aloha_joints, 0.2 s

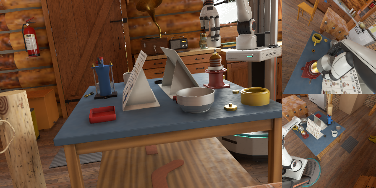R joints -9 18 91 15 50 -64, 686 185 1032, 0 -2 -100, 73 68 -1, 75, tips 22 17 176, 34 112 178, 9 115 178, -15 61 80, -31 60 72. Torso joints 478. Base. Camera 1912 1161 1097, -54 -80 -23, -81 58 -11
[-0.151, 0.313, 1.589, 0.268, 0.873, -1.114, 0.55, 0.022, 0.017, 0.176, 0.034, 0.112, 0.178, 0.009, 0.115, 0.178, -0.015, 0.061, 0.080, -0.031, 0.060, 0.072, 0.478, 0.000, 0.000, 0.000]

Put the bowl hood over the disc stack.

[-0.159, 0.315, 1.598, 0.285, 0.855, -1.113, 0.44, 0.021, 0.029, 0.176, 0.033, 0.107, 0.178, 0.009, 0.109, 0.177, -0.015, 0.061, 0.079, -0.031, 0.059, 0.072, 0.478, 0.000, 0.000, 0.000]
